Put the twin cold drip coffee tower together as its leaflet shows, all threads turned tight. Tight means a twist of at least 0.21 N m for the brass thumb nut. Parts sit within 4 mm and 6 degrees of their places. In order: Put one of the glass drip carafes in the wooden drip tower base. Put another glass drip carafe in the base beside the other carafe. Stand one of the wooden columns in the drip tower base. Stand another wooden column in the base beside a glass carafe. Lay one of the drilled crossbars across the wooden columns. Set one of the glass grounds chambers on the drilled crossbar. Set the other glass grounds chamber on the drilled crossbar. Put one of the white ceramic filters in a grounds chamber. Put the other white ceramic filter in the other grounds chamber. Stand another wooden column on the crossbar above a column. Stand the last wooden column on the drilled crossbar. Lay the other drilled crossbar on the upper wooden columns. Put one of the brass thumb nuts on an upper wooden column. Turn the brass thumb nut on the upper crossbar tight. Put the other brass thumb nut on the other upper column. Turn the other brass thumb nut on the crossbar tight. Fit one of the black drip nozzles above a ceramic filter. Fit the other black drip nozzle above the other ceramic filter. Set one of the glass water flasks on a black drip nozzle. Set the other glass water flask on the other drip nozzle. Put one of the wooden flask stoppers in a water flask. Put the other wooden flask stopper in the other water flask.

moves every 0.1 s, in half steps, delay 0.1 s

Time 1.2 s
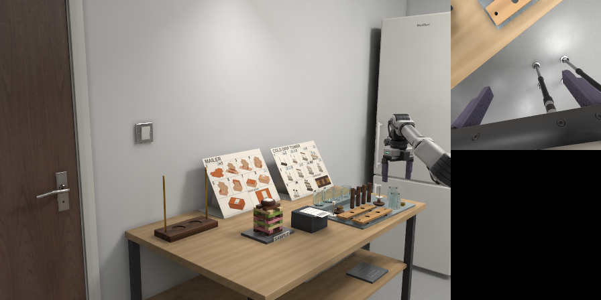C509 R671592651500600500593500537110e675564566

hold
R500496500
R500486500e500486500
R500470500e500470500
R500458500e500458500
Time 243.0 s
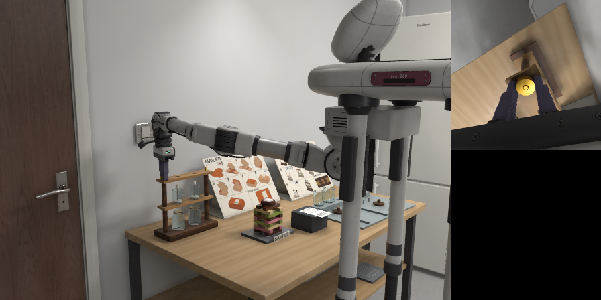C509 R438589651501600501453499588027e501541586

R500500500500554500500
R500500500499564502500
R500500500499560502500
R500500500500538500500
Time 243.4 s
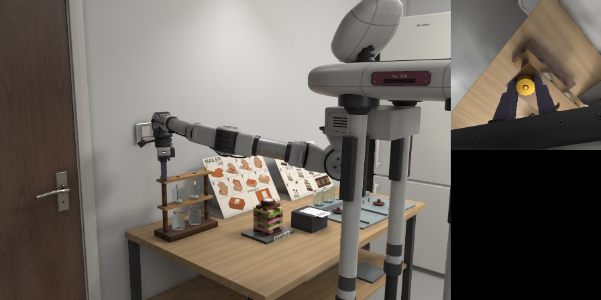C509 R438589651501600501488499599026e501541586

R500500500500516500500
hold
hold
R500500500500520500500
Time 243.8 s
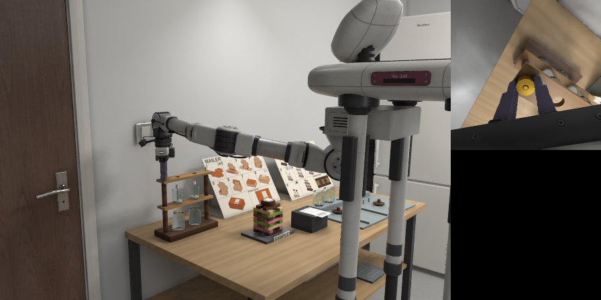C509 R438589650501600501498499600025e501541586

R500500500500534500500
R500500500500526500500
R500500500500512500500
hold
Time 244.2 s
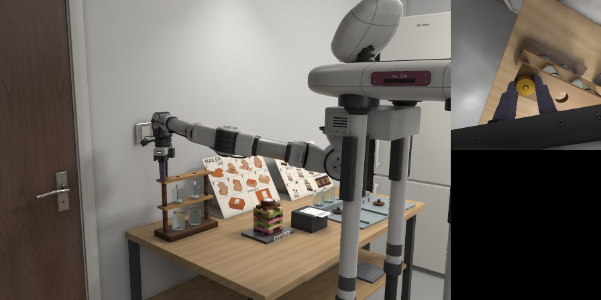C509 R438589650501600501514499599027e501541586

hold
R500500500500532500500
R500502500500558500500
R499502502500544500500
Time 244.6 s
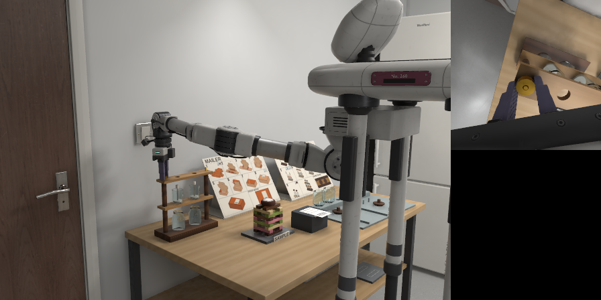C509 R438589650501600501529499596027e501541586

R501500503500518500500
hold
hold
R500500500502500501510
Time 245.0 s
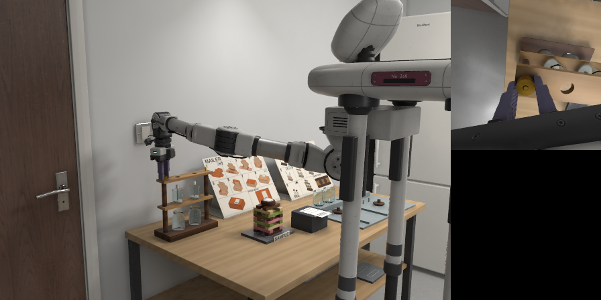C509 R438589650501600501541499591027e501542586

R500500500502500501507
hold
hold
hold
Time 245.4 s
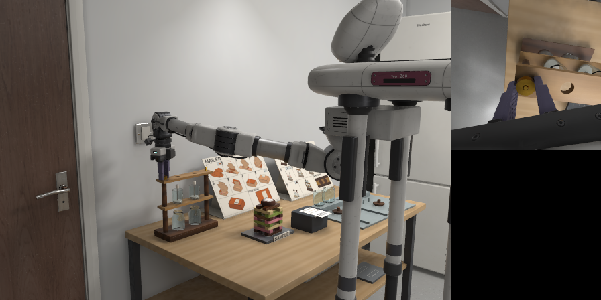C509 R438589650501600501542499591031e501541586

R500500500
R500500500500492500500
R500500500500460500500
R500500500500426500500
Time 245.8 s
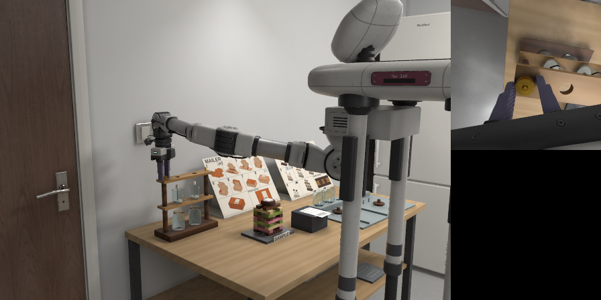C509 R438589651501600501537499593034e501542586

R500500500501408498500
R500500500501406498500
R500500500498404499500
R500500500498404499500
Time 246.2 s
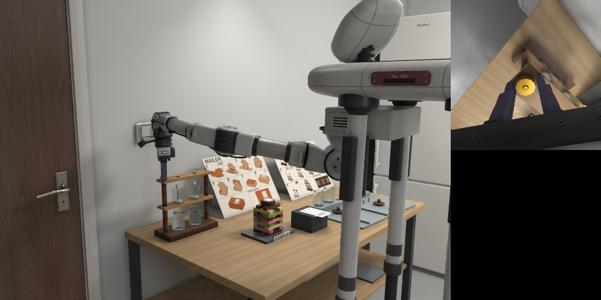C509 R438589651501600501473499596034e501541586

R500500500500404500500
R500500500503404499500
R500500500501404498500
R500500500501406498500
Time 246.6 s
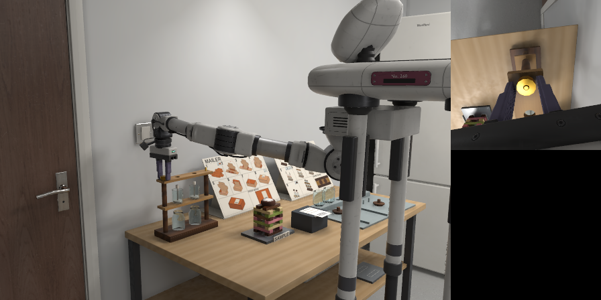C509 R438589651501600501417500556034e501541586

R500500500500406500500
R498500499500410500500
R500500500500442500500
R500500500500478500500
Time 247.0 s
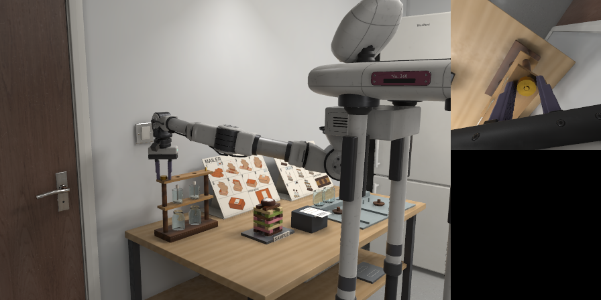C509 R438589651501600501400501494034e501540586

hold
R500500500500500500466
R500500500
hold
hold
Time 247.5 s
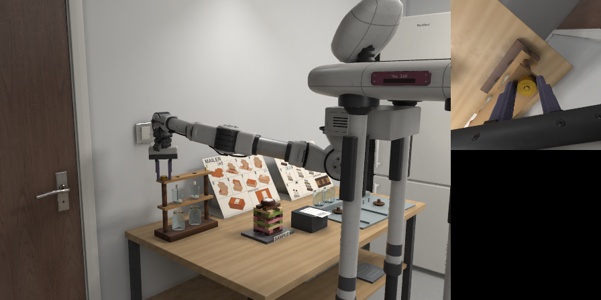C509 R438589651501600501401501490034e501540586

hold
hold
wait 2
R503500499500528500500
R503500499500556500500
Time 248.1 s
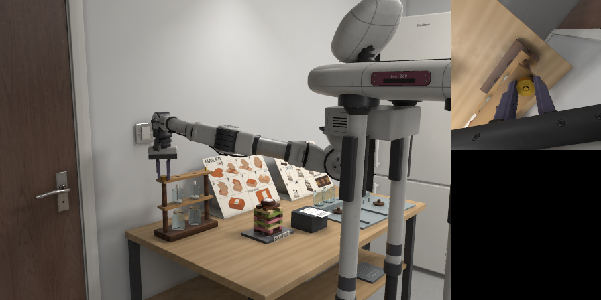C509 R438589651501600501400501491025e501540586

R502500501500568500500
R503500503500566500500
R504500501500544500500
hold
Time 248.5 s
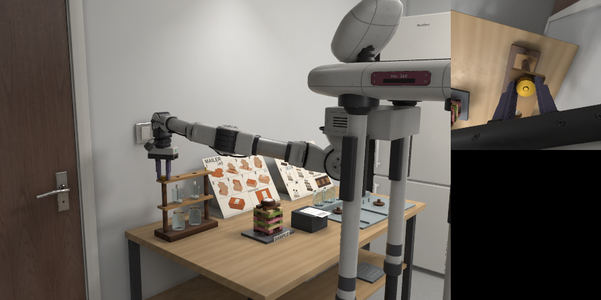C509 R438589651500600501406500535027e501541586

hold
hold
R502500501498528499500
R502500501498554499500
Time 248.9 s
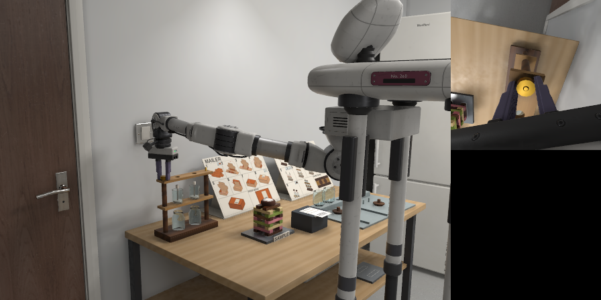C509 R438589650500600501408500539027e501541585

R502500501500566500500
R502500501500562500500
R501500498500540500500
R502500501500518500500
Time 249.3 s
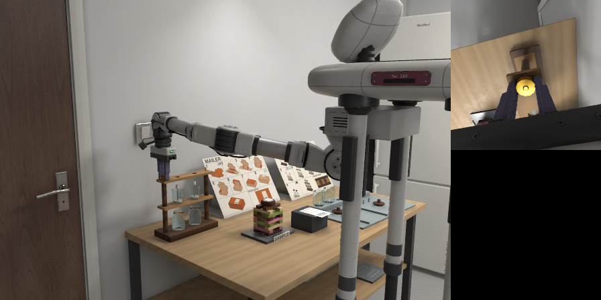C509 R438589651501600501433500574027e501541586

hold
hold
R502500501500526500500
R500500500500546500500
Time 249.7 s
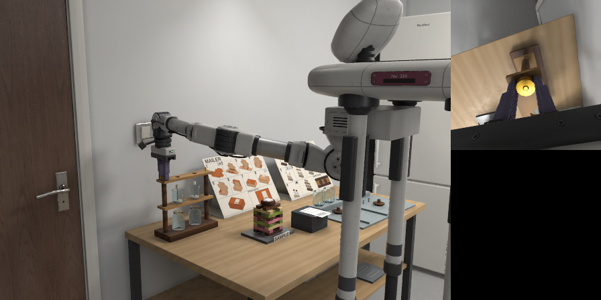C509 R438589651501600501437500578026e501541586

R501500498500536500500
hold
R500500500500504500500
hold
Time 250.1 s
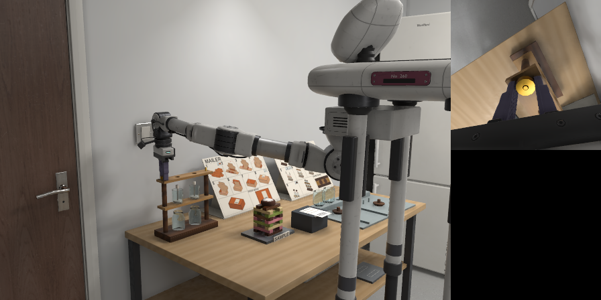C509 R438589651501600501454499589027e501541586

hold
R500500500500528500500
R500500500499554502500
R500500500499566502500
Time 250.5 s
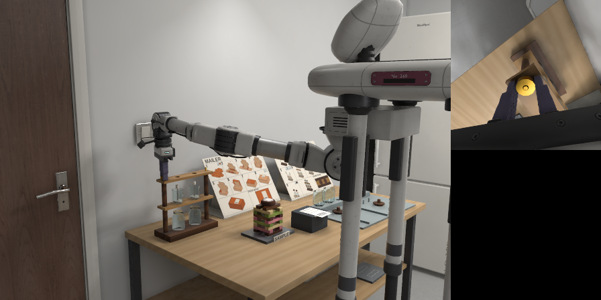C509 R438589651501600501466499594027e501541586

R500500500500562500500
R500500500500540500500
hold
hold
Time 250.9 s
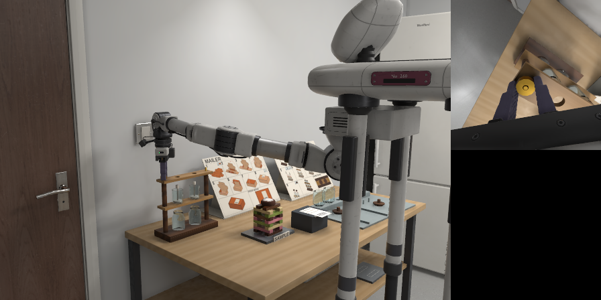C509 R438589650501600501500499600026e501541586

hold
R500500500500522500500
R500500500500538500500
R499500502500530500500
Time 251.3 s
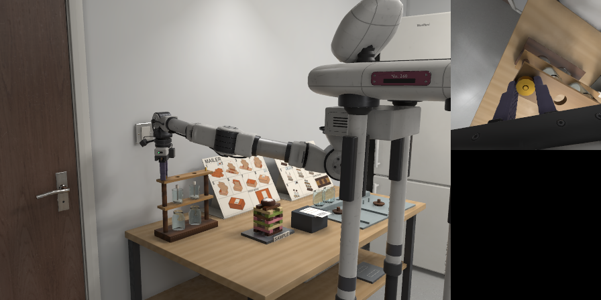C509 R438589650501600501510499599027e501541586

hold
hold
R500500500502534501500
R500500500502560501500
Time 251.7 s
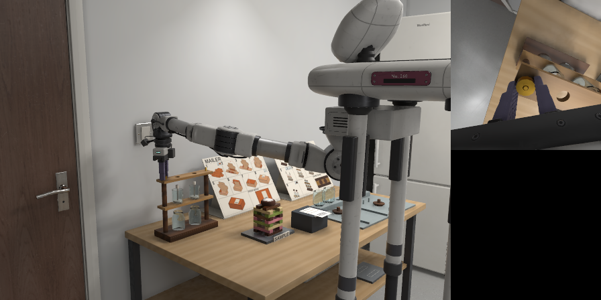C509 R438589650501600501521499598027e501541586

R500500500500546500500
R501500503500518500500
hold
hold
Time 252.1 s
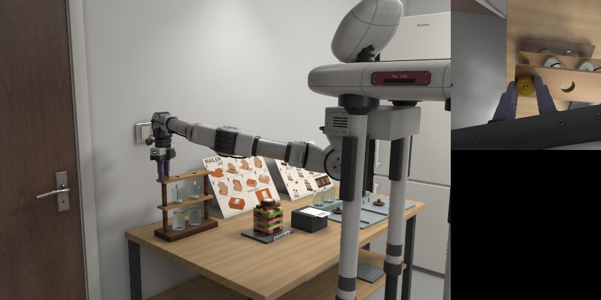C509 R438589650501600501546499589027e501542586

R501500503500500500510
R501500503500500500507
hold
hold
hold
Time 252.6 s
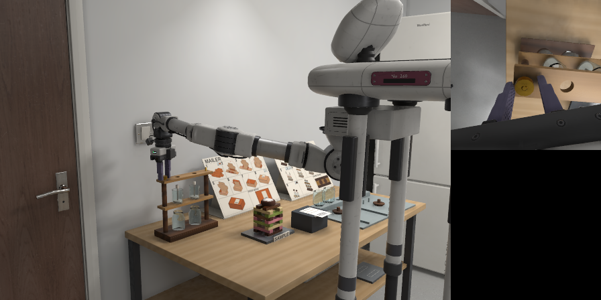C509 R438589651501600501546499589036e501542586

R499500497
R499500497500478500500
R500500500500442500500
R500500500501416498500
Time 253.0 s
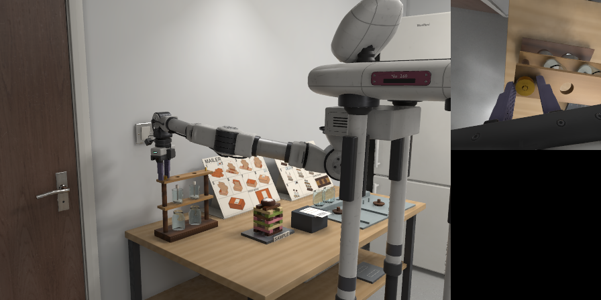C509 R438589651501600501536499593033e501542586

R500500500501406498500
R500500500500404500500
R500500500500404500500
R500500500501404498500
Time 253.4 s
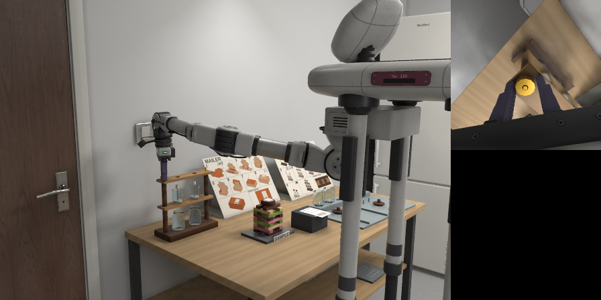C509 R438589651500600501469499595033e501541586

R500500500501404498500
R500500500500404500500
R500500500500404500500
R500500500501404498500
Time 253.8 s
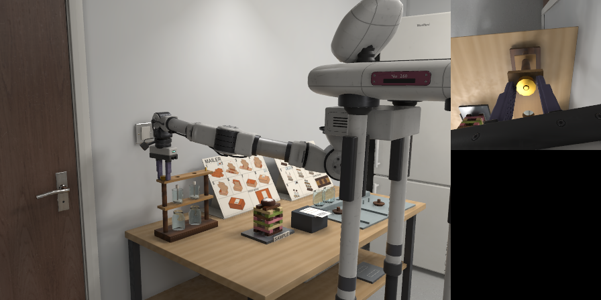C509 R438589651500600501415500553033e501541586

R500500500501406498500
R500500500500426500500
R500500500500462500500
hold
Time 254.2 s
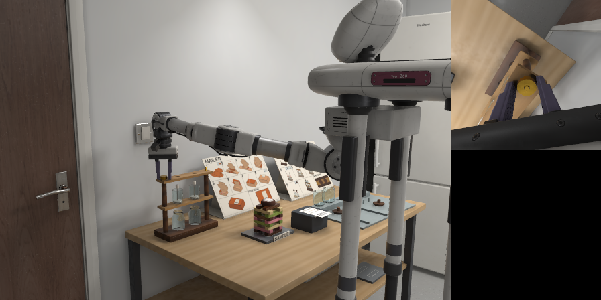C509 R438589651501600501400501497033e501540586

hold
R500500500500500500466
hold
hold
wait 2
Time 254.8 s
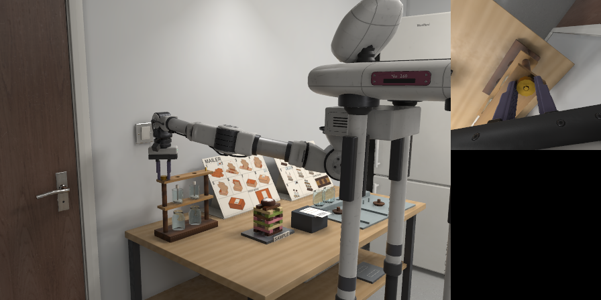C509 R438589651501600501400501495025e501540586

hold
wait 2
R503500499500528500500
R503500499500556500500
R502500501500570500500
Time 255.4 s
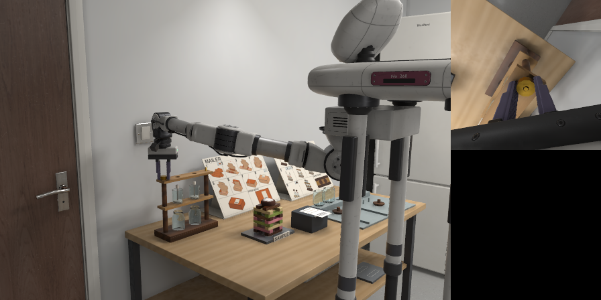C509 R438589650500600501400500507027e501540586

R502500501500566500500
R504500501500544500500
hold
hold
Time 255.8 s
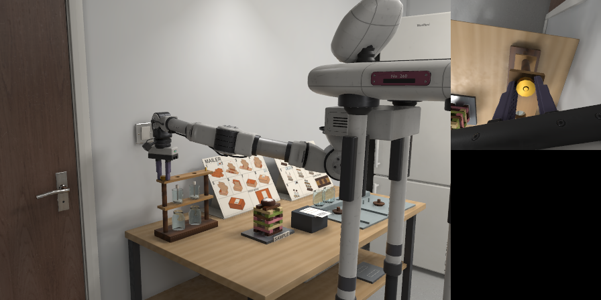C509 R438589651500600502409500542027e501541586

hold
R502500501498528499500
R502500501498554499500
R502500501500566500500
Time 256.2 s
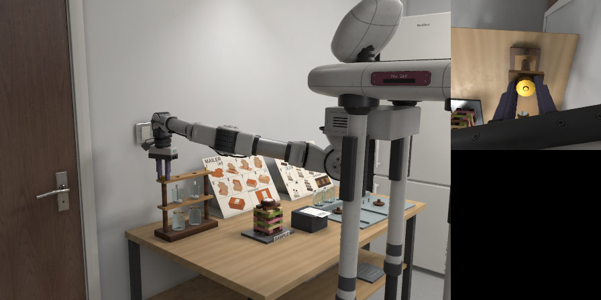C509 R438589651501600501416500554026e501541586

R502500501500560500500
R501500498500540500500
hold
hold
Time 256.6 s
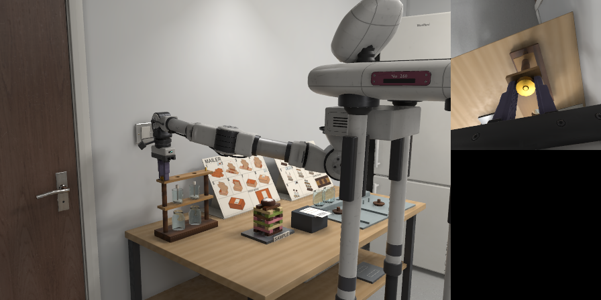C509 R438589651501600501439500579027e501541586

hold
R502500501500530500500
R502500501499554502500
R500500500499544502500
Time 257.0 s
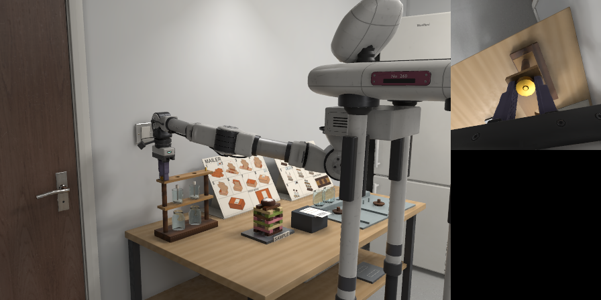C509 R438589651501600501451500587027e501541586

R498500499500518500500
hold
hold
R500500500500526500500
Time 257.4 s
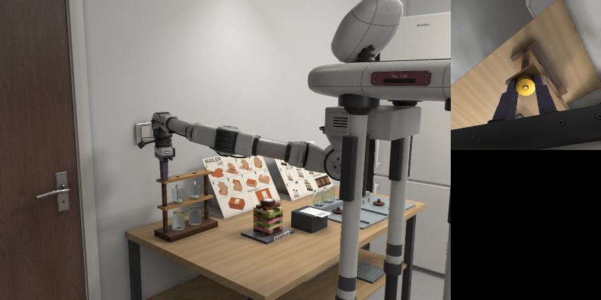C509 R438589651501600501463500593027e501541586

R500500500500554500500
R500500500500566500500
R500500500501562503500
R500500500501540503500
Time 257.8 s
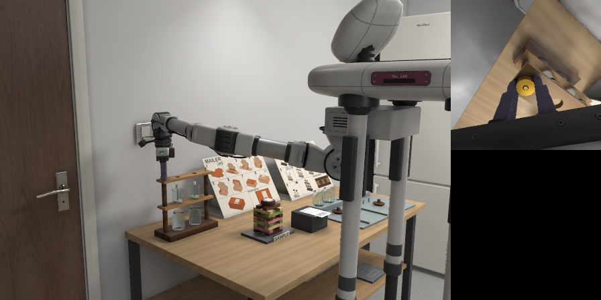C509 R438589650501600501498499600026e501541586

R500500500500518500500
hold
hold
R500500500500528500500
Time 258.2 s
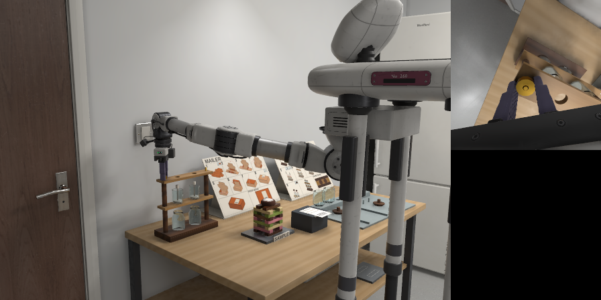C509 R438589650501600501510499600026e501541586

R500500500500550500500
R499500502500540500500
hold
hold
